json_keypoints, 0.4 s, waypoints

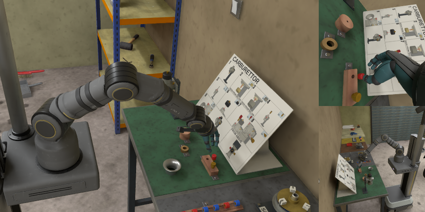R 610 -16 71, 20 -22 -95, 74 67 0, 28, tips 13 19 104, 20 60 105, 5 60 105. Base. Camera 89 -865 903, 27 78 -56, 95 -29 6
{"arm": {"points": [585.8, 10.1, 185.4, 592.1, -32.3, 70.8, 627.3, -0.2, 70.8], "thumb": [12.9, 19.4, 104.1], "index": [20.1, 59.6, 105.3], "middle": [5.3, 59.7, 105.4]}, "base": [0.0, 0.0, 0.000]}

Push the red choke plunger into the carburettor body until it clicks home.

{"arm": {"points": [588.4, -0.2, 177.1, 594.6, -43.6, 62.9, 630.4, -11.5, 62.7], "thumb": [12.8, 19.5, 104.1], "index": [20.1, 59.7, 105.3], "middle": [5.2, 59.8, 105.4]}}
